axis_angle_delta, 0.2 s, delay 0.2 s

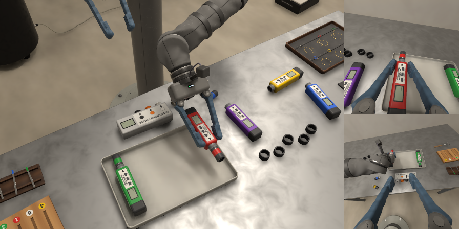R 547 -78 1059, 69 34 -64, 45 -90 0, 44. L 794 128 885, 78 29 -55, 35 -94 0, 34. Camera 1248 -18 1566, -62 7 -78, 11 99 0

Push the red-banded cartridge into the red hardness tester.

right position: 0.0 0.0 0.0
left position: 1.1 0.3 -4.5; rotation: -0.10 0.64 0.76 0.3; gripper: 0.0
